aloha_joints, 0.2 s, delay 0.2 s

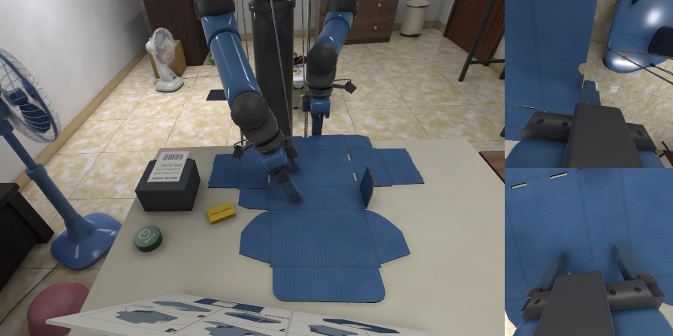R joints -17 36 35 26 -65 -82, 585 36 819, 1 42 -91, 100 -2 0, 94. L joints -19 -9 99 0 -90 -72, 358 120 810, 0 0 -100, -100 1 0, 0. Torso joints 769. Base. Camera 1109 -7 1323, -75 -8 -65, -4 100 -8
[-0.325, -0.160, 1.731, 0.004, -1.572, -1.256, 0.00, -0.304, 0.625, 0.609, 0.456, -1.130, -1.423, 1.00, 0.769, 0.000, 0.000, 0.000]

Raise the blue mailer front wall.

[-0.310, -0.133, 1.715, 0.005, -1.586, -1.271, 0.00, -0.307, 0.637, 0.550, 0.459, -1.075, -1.446, 1.00, 0.768, 0.000, 0.000, 0.000]
